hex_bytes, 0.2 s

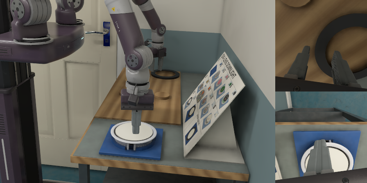R 10 444 835, -1 100 0, -100 -1 -6, 0. L 122 498 1664, -1 100 0, 86 1 52, 44. Base. Camera 553, 1 36 93, 100 -4 0

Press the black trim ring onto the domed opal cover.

800800800800800800FF98067F48F480080080087D800800800
